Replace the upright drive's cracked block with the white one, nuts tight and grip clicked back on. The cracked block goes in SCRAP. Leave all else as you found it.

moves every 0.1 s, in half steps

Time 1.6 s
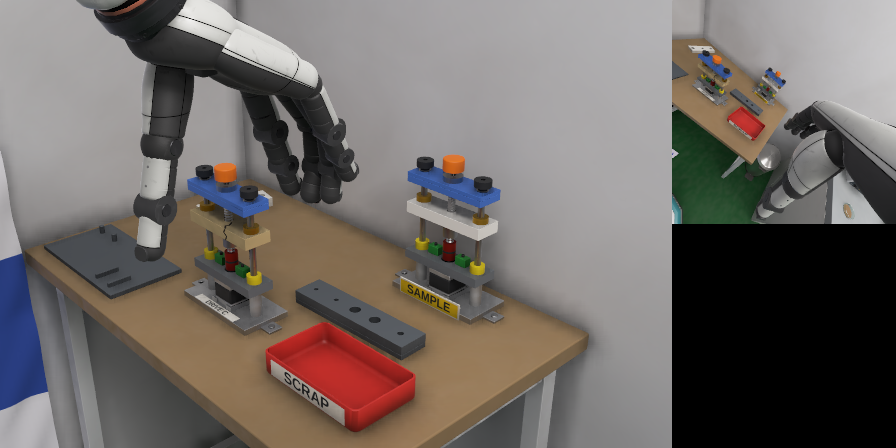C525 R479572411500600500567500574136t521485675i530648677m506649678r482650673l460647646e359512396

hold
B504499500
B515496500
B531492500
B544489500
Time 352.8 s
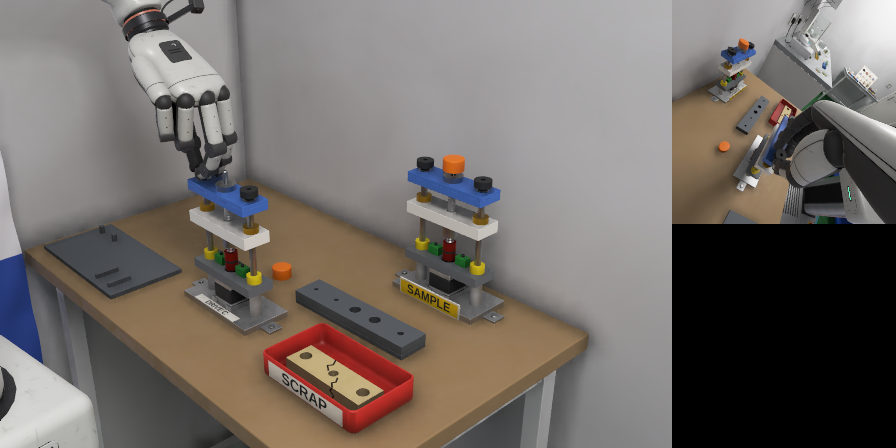C525 R453609537500600500559500419013t522551676i534586678m508585677r486561579l469559572e408509463

R506496501500608500500
R505496498500608500500
R505496498499610502500
R506496497501610503500
R505496496502610501500
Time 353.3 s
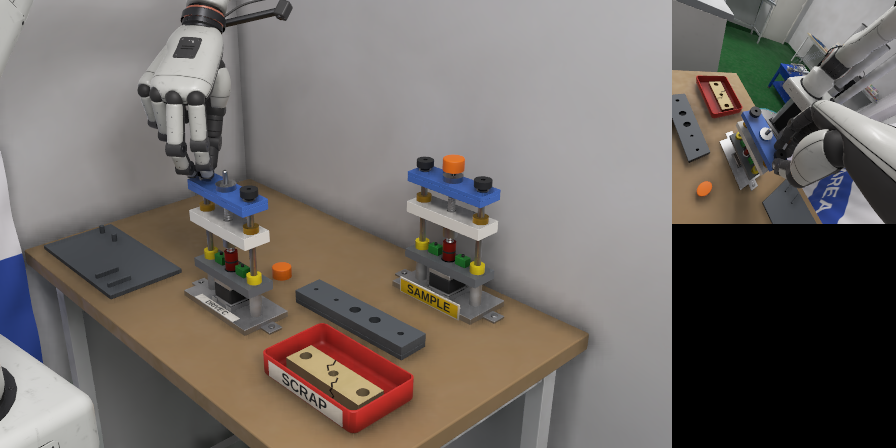C525 R454610538501600500462500407013t522551676i534586678m508585677r486561579l469559572e422522477

R503496495502608501500
R503496495501600503500t503521493i497487496m501492497
R503496495501582503500t501512497i498493498m500496499
R500496496503550502500t500501500i500499500m500499500
R500496496503522502500t500499500i500501500m499501500
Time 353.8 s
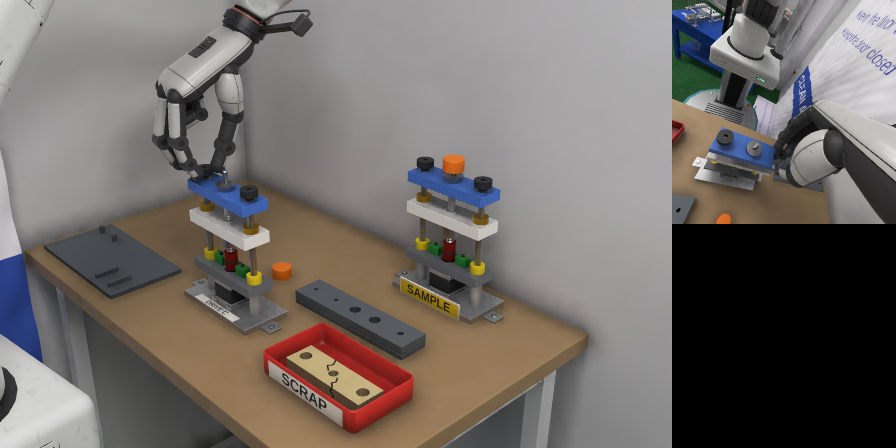C525 R454610537500600499412500452015t522550676i534587678m508585677r486561579l469559572e430521472

Rt500499500i500502500m500502500
Rt501499499i500502499m500502499
Rt501498500i500502500m500503500
Rt501498500i500503500m500503500
R499498497501488498500t500498500i500502500m500502500
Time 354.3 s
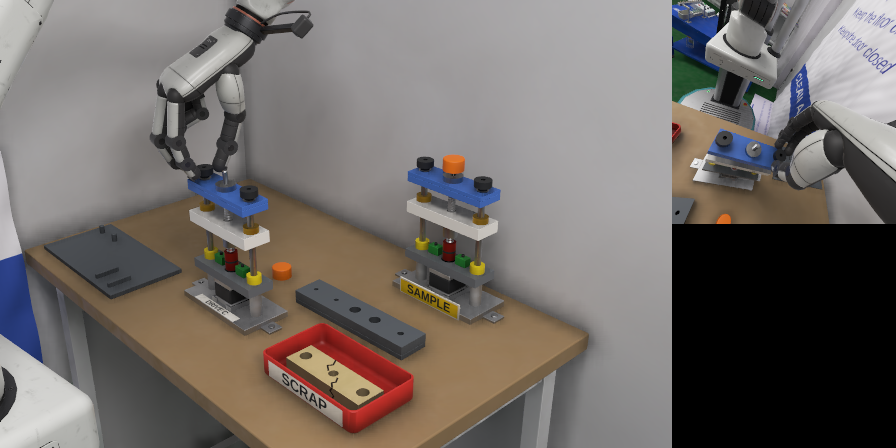C525 R454609537499600500411499455021t523547676i534590678m508589677r486561579l469559572e431521471

R499498497501462498500t499497500i500501500r500500504l500499502
R498498499500438500500t499496500i500499500m501501500r500497508l501497507
R497500501500418500500m501501501r500498505l501498505
R497498501498404499500m501501501r500497508l501498508
R496494500498396499500r500498506l501499506
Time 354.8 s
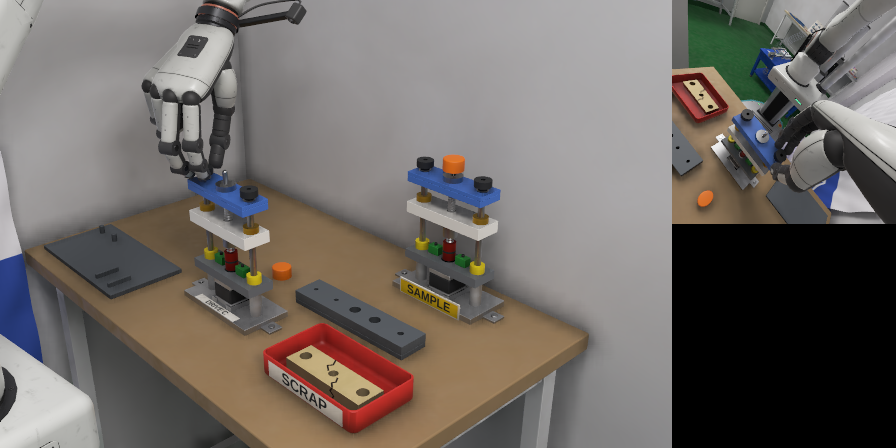C525 R454609538499600501461501408027t522542676i534590678m509591678r486558588l469556580e425523476

R497490498498394499500i500501500m500501500r500498506l501499506
R497488496497390496500r500500503
R497490496499390497500r500500502
R497494498499392497500
R497496496499390497500
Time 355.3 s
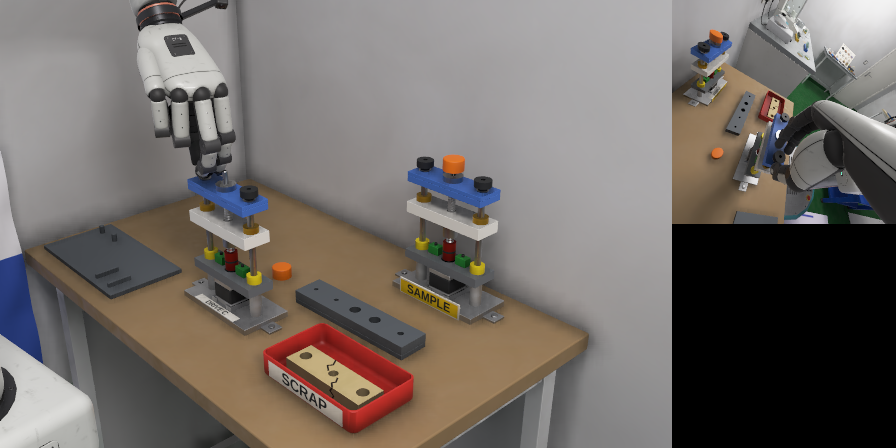C525 R453608538499600500558501419028t522543676i534591678m509591678r486557593l470555585e411512468

R496496495499390497500
R497496494501390498500
R498500495501394498500
R498504495503398499500
R497504496502402501500
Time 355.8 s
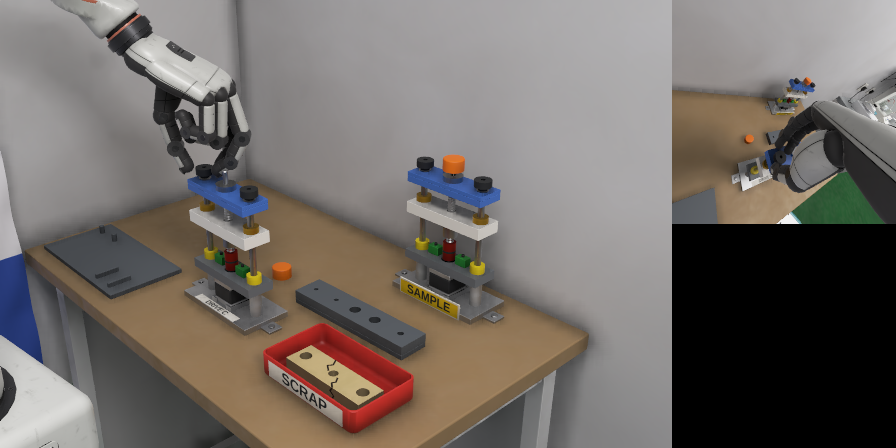C525 R453609537500600499600501504028t522543676i534591678m509591678r486557593l470555585e404500443

R498502495502406501500
R499500493503416499500
R499498493504426500500
R500496496504436500500
R504496497504446500500
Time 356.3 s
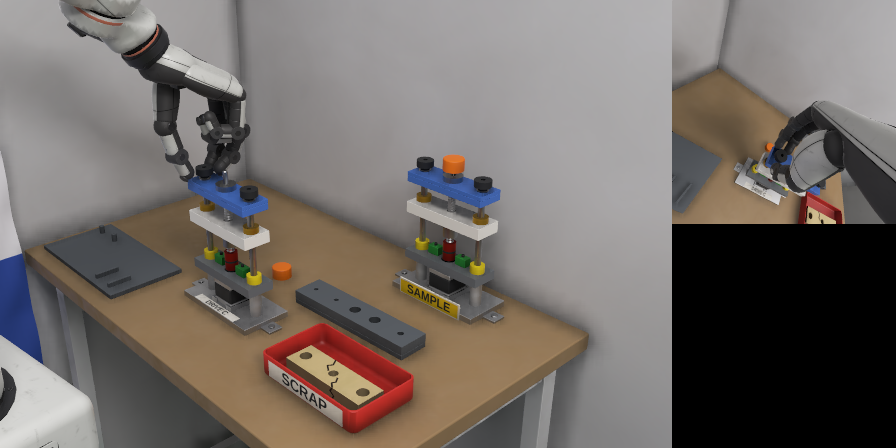C525 R453610536500600499573501569028t522543676i534591678m509591678r486557593l470555585e402497425

R504496497503456502500
R502498497502462501500
R504498497502466501500
R504498497502470501500
R503496499502472501500
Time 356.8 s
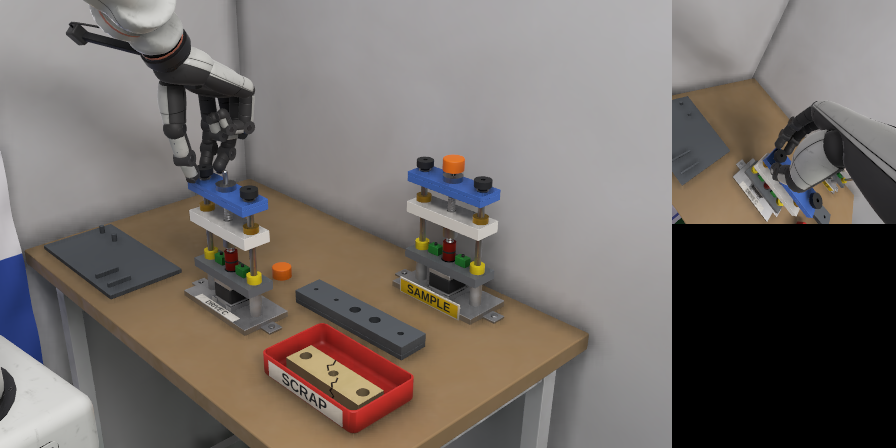C525 R453610536500600499545501589028t522543676i534591678m509591678r486557593l470555585e402497423

R501498498502472501500
R502498497502470501500
R502500497502468501500
R503498499502466501500
R503498499500460500500
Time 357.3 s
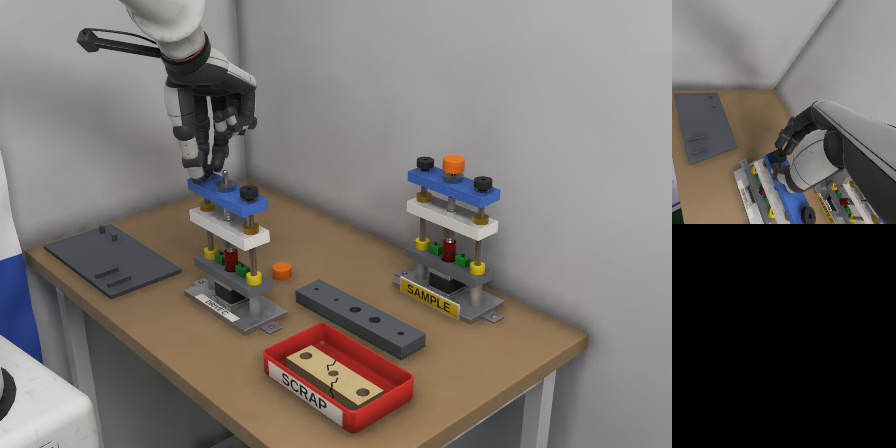C525 R453609536501600500517500599028t522543676i534591678m509591678r486557593l470555585e403497425

R503498499499456502500
R502500497501448503500
R504498497502440501500
R503498499502430501500
R503500499499418502500
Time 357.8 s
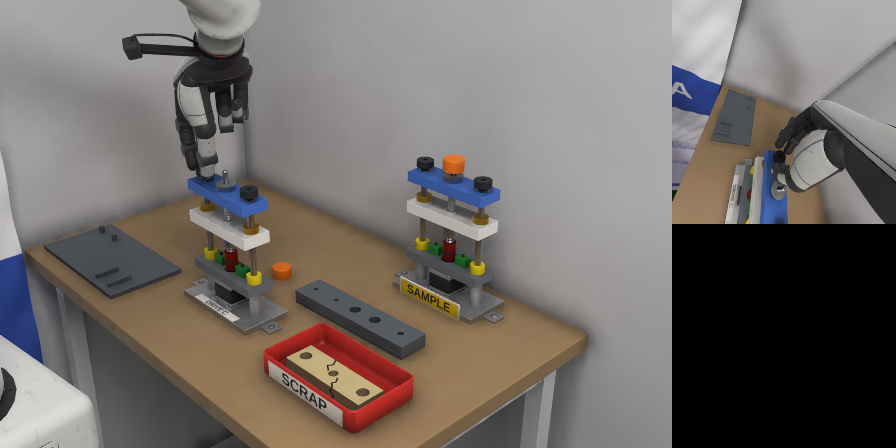C525 R454609536501600501461500592028t522543676i534591678m509591678r486557593l470555585e411499434

R503502499498406503500
R503502499496400503500
R503502499496396503500
R503502499496392503500m500499500
R503502499496416503500t500503500i500496500m500495500
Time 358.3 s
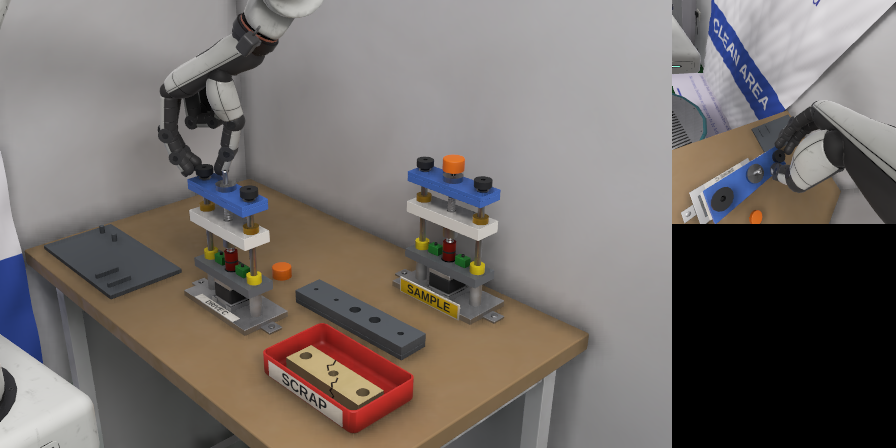C525 R454609537501600502405500530028t522543676i534591678m509591678r486557594l470555585e428509455

R501502498496450503500
R500500496496478500500i500496500m500495500
Rt500503500i500495500m500496500
Ri499500500m501500500
Rt499503501m500501500
Rt500504499i499496499m500497499l500500499
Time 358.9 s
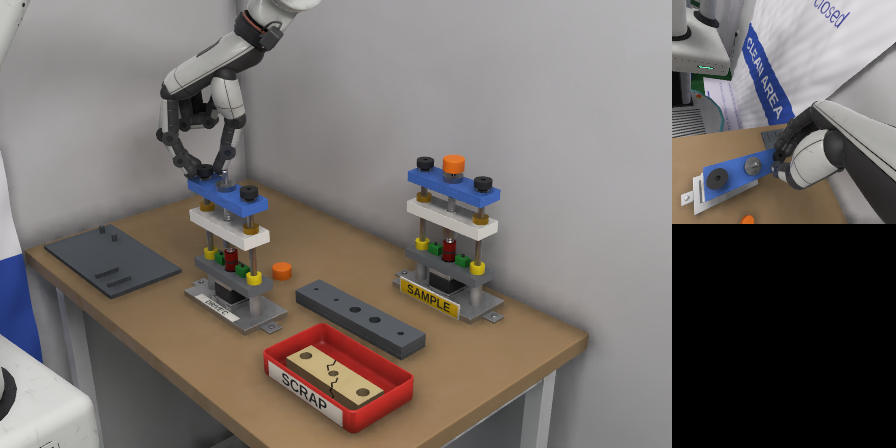C525 R454609537500600500400500507020t522546676i533588678m509587678r486557594l470555585e430513461

R500500496500522500500t501513496i499490498m499491497r500500496l500501497
R500498496500552500500t502521492i498486496m499487495l501500496
R499496493500580500500t503522492r500500496l501501496
R499496493501600498500t504522493i498486496m500489496r500500496l501501496
R498496495504604497500r500500496
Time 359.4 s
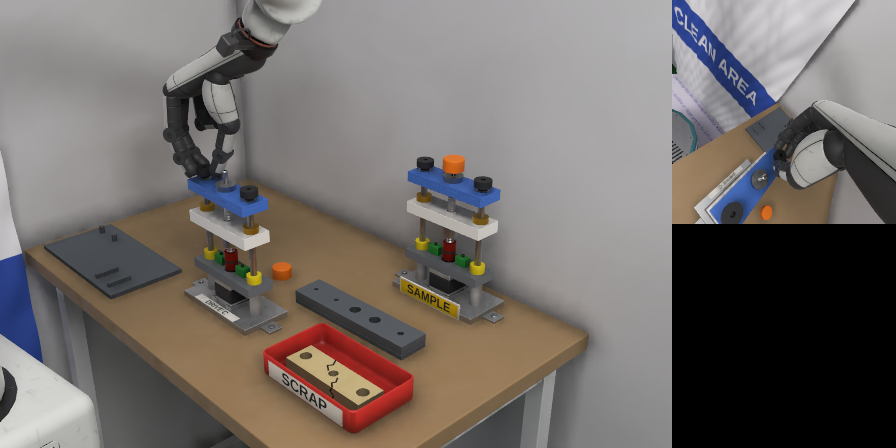C525 R454610537500600498418501558014t520549676i534585678m508583677r486557589l470557580e424506449

R497496494504600497500r500501496l501501497
R497496494504592497500i497488496r500501496l500501497
R497496494502584497500
R496496495502576497500t505519494i497491496m500492496r499501496l500501497
R496496495502564497500t505517495i498491497l500501497
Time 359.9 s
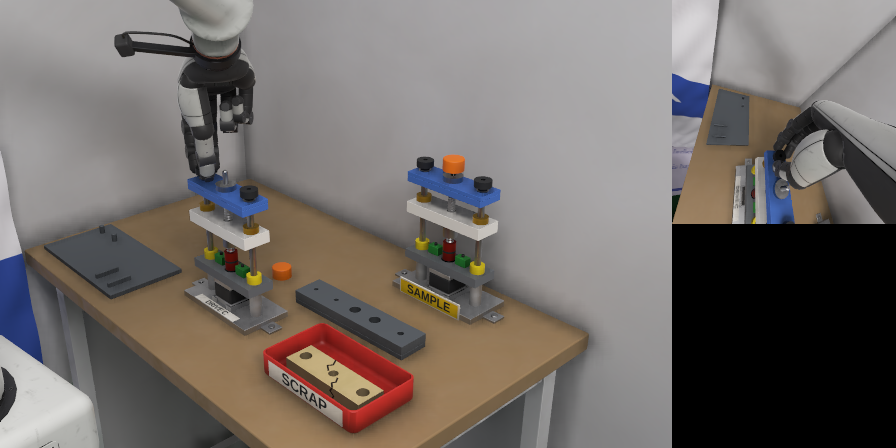C525 R454610536499600499480501598014t520548676i534584678m509582678r486558583l470558576e409498432

R497496496501554498500t505516495m500493497r499501497
R497498496501546498500t505518494i498489496m499492496r500502498l500501498
R495498497501542498500t505520493m499491496
R495496497501538498500t505519494r500502499
R497496498499534497500t505521493i497488496m500490496
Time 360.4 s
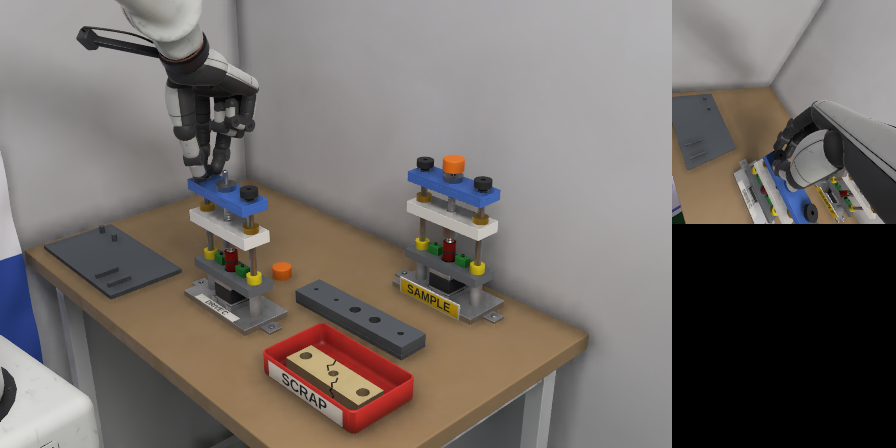C525 R454610536499600500530500595013t521549676i535585678m508583677r486560580l469560572e403497425

R497496498499530497500t504521493
R496496500501528498500t504522493i497487496
R496496500500530500500
R496496500500530500500
R496496500501532498500
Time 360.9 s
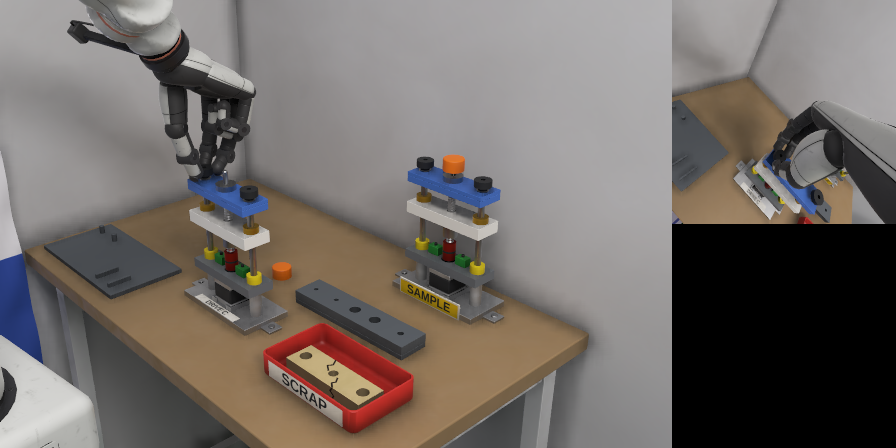C525 R453610536499600500556500583013t521549676i534584678m508583678r486561579l469560572e401497423

R496498500499536497500t505519494i497489496
R496498500498542499500t505518494m500491496
R497498501500548500500t504517494
R496498503500558500500t504516495i498489496
R496496503498572499500t504517494
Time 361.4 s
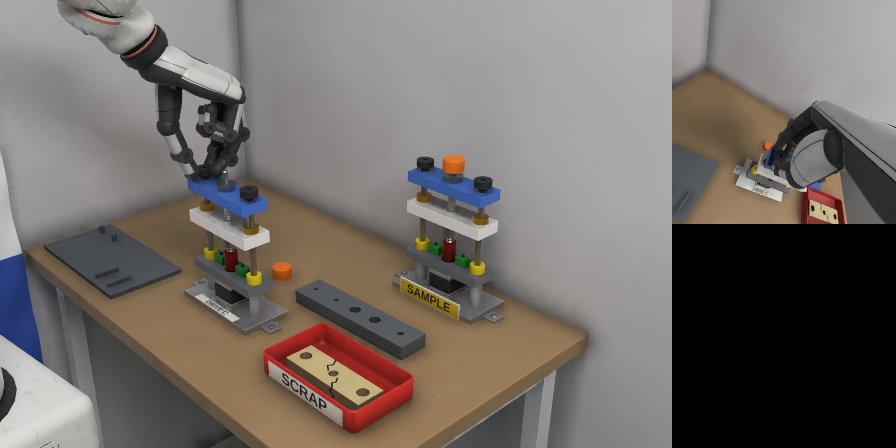C525 R453610536499600501585500553014t522549676i534585678m508583678r486561579l469560572e402497427

R496496503498584499500t504520494i498488496m500490496
R497498505498592499500t504521493i497487496
R497496505498598499500m500489495
R500496504498602499500m500490495
R502498505498608499500t503519494i498488496
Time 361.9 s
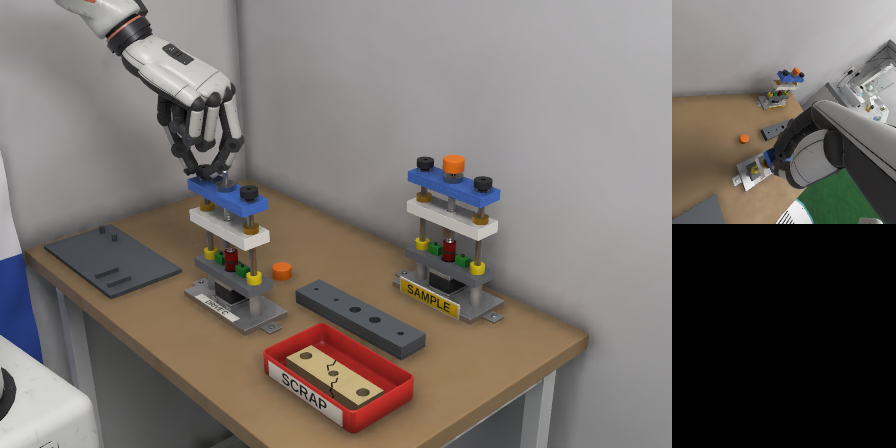C525 R453609536500600501598500478014t522549676i534585678m509583678r486561579l469560572e404502449

R502496505497610501500
R503496504497608501500t503518494i498489496m499491496
R503498502500608500500t504517494
R503498502500610500500
R504496500499608502500
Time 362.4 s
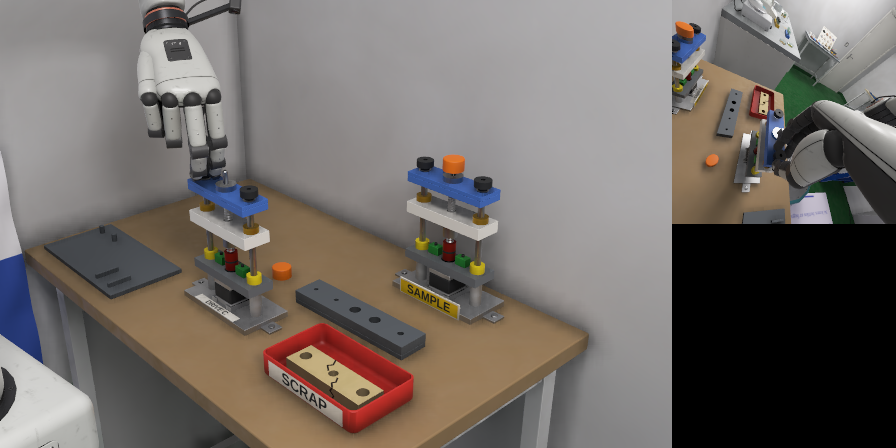C525 R453610537501600500523500403013t522550676i534585678m508583678r486561579l469560572e414516473

R505496498501610503500t504520493i497487495m500489495
R505498498502610501500i497486495
R506496497502608501500
R505496496502604501500t503520493
R505496496502594501500t502517494i498489496m500491496
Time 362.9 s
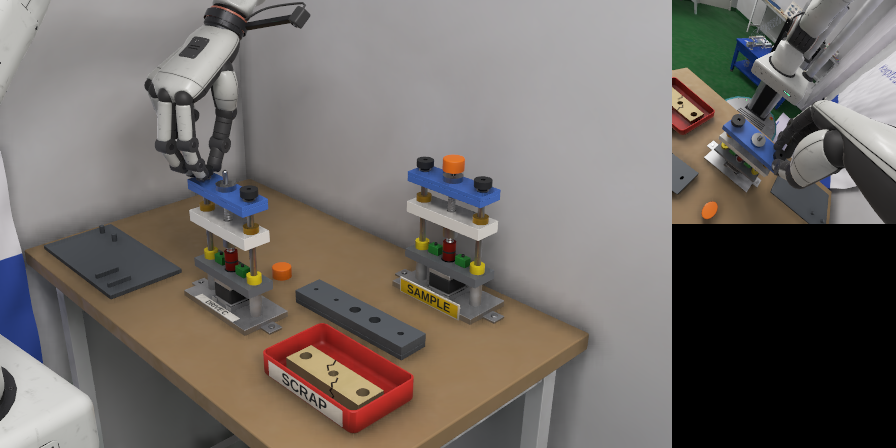C525 R454610537501600499430500429013t522550676i534585678m508583677r486561579l469560572e428523476

R503496495503566502500t501506498i499496499m500497499
R502496497503534502500t500499500i500501500m500501500
R502494497504512500500i500502500m500501500
R502496497503504499500t501499500i500502500m500502500
Rt500498500i500502500m500502500
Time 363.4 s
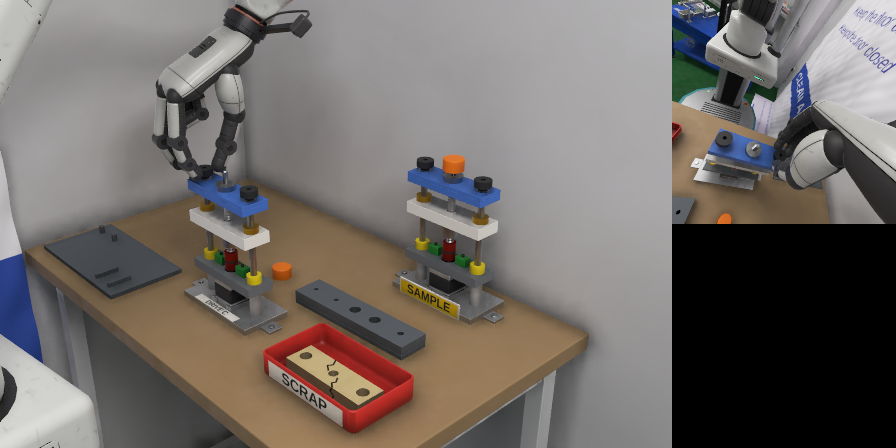C525 R454609537500600500411500455018t522548676i535588678m508586678r486561579l469560572e430520471

Rt500496500i500503500m500503500
R499498497502498501500t500497500i499503500m500503499
R499498497500478500500t500499500
R499498497500452500500t500499500i500501500m500503500r500499502l500499502
R497500501500428500500
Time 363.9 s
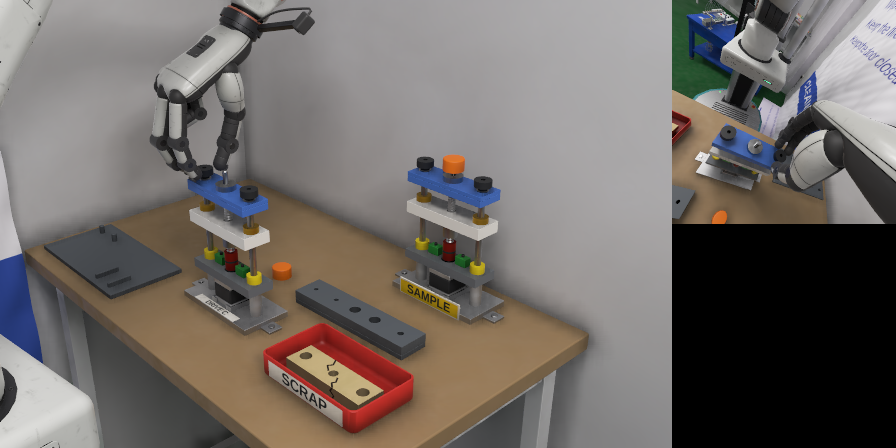C525 R454609537500600500416500445024t522545676i534591678m508589677r486561579l469560572e429522473

R497500501498412499500m500501500r500498503
R496496500498400499500t500499501m501500500r500498506l500500504
R496492500498394499500t500498501m501500500r500499505l501498507
R497490498498392499500i499500500r500499504l501498504
R497490498497390496500r500500503l500499502
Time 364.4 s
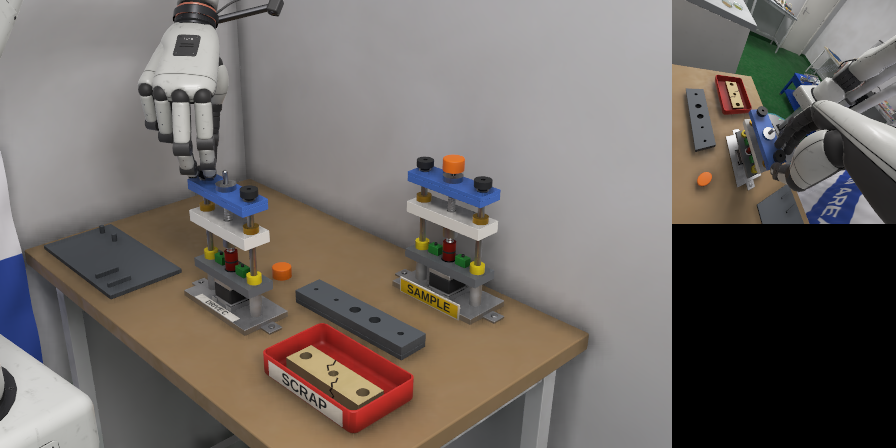C525 R454608538499600501499501400027t522543677i534591678m509591678r486558587l469557579e418519475

R497492496499390497500t500499500r500500503l500500502
R495494497499392497500r500500503
R496496495499392497500r500500503l501500502
R496496495501392498500r500500503l501500502
R497498494500394500500r500500503
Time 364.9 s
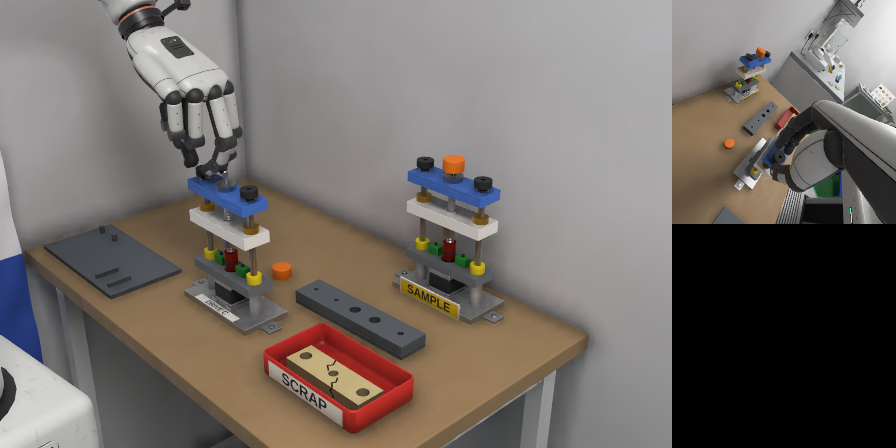C525 R453608537499600500584500446028t522542677i533591678m509591678r486558591l469557582e406505457

R497502494501394498500l500499502
R497504496503398499500
R498504495503400499500
R499502493503410499500l501499501
R498500495503422499500
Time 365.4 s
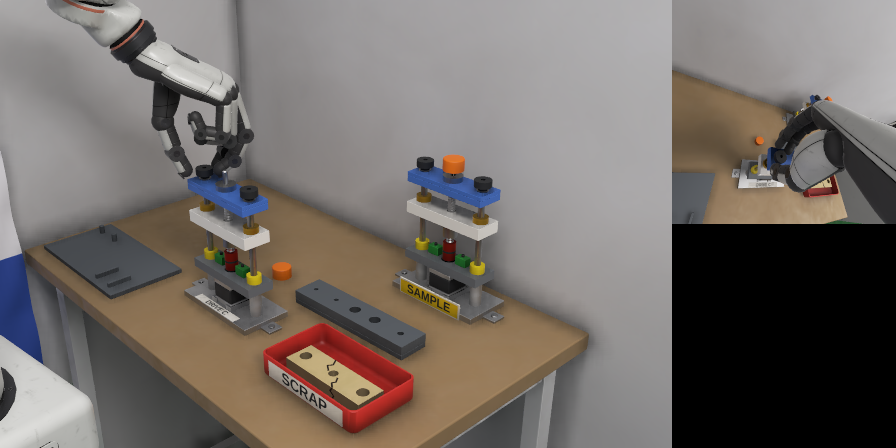C525 R453610537500600499593501537028t522542677i533591678m509591678r486557593l469556584e403497432

R498498495503430502500
R500498496503440502500
R502496497504450500500
R504496497503460499500
R502496497502464501500
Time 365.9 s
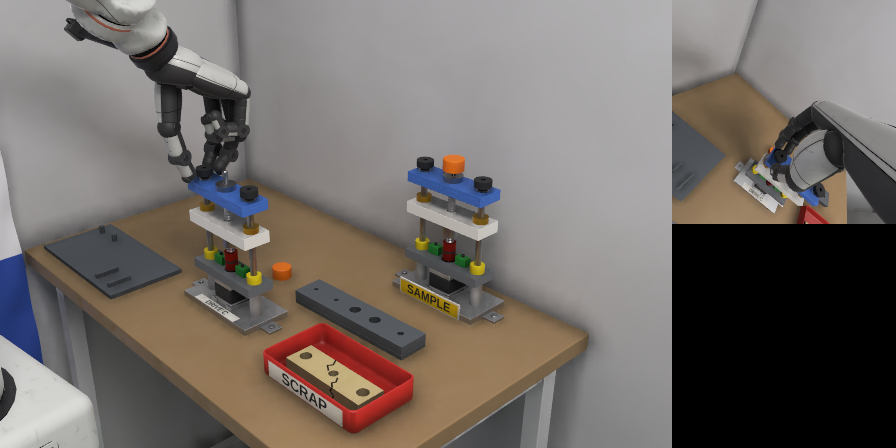C525 R453610536500600499564500577028t522542677i533591678m509591678r486557593l470555585e401497424

R501498498502468501500
R504498497502470501500
R504498497502472501500
R501498498502472501500
R501500498502470501500
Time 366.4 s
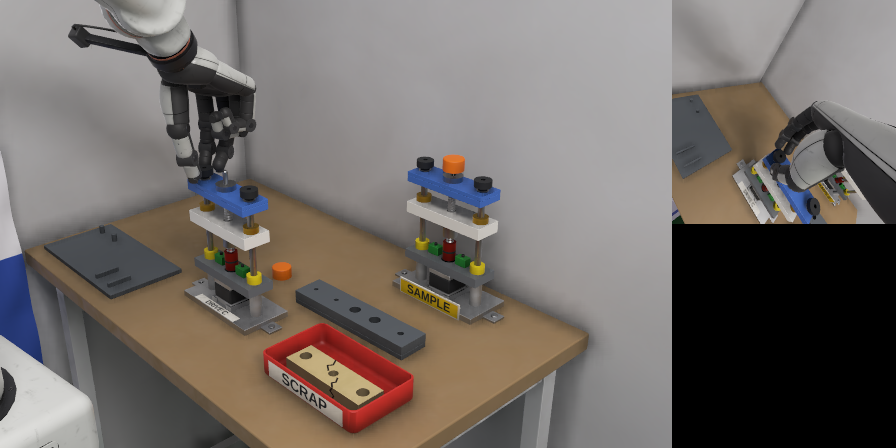C525 R453609536501600500536500593028t522542677i533591678m509591678r486557593l470555585e402497424

R502500497501466503500
R502498497499462502500
R501498498500458500500
R501498498502454501500
R503500499501446503500
